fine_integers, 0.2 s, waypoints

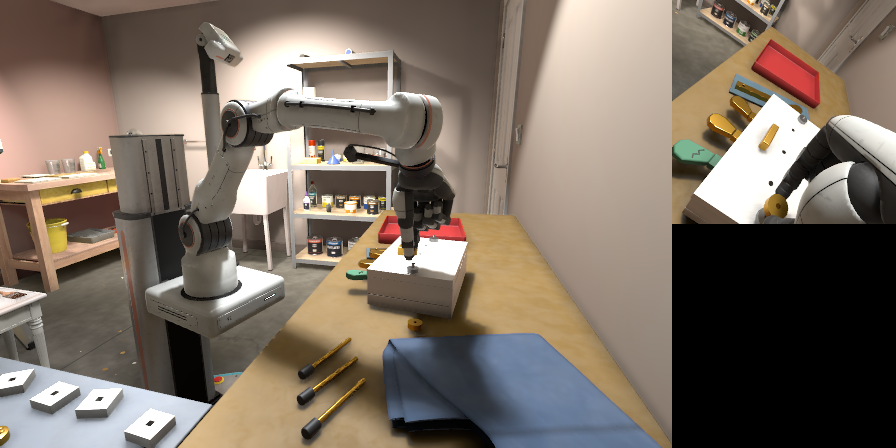R 643 76 140, 0 0 -100, -17 99 0, 10, tips 21 45 176, 22 88 178, 9 64 89, -14 61 80, -31 60 72. Base. Camera 931 -649 385, -54 81 -24, 84 55 -2
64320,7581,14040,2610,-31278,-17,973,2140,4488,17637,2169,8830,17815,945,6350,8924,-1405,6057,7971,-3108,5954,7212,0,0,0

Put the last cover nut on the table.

63883,6792,14053,148,-31378,-14,0,2231,5630,17346,2371,7519,17440,939,6356,8921,-1425,6093,7961,-3019,5883,7285,-10,6,1
